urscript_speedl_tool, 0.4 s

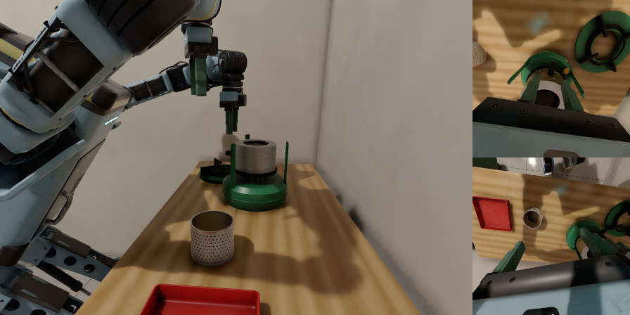R -88 1 596, 0 100 0, -26 0 97, 110. L -13 126 830, 0 100 0, 28 0 96, 42. Base. Camera 361, 0 26 97, 100 -1 0

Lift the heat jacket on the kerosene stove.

speedl(in_tool([0.000, 0.000, 0.000, 0.00, 0.00, 0.00]), a=5) # right
rq_move(0) # right
speedl(in_tool([-0.002, 0.003, 0.140, 0.00, 0.00, 0.00]), a=5) # left
rq_move(157) # left
set_base([0.000, 0.000, 0.000])
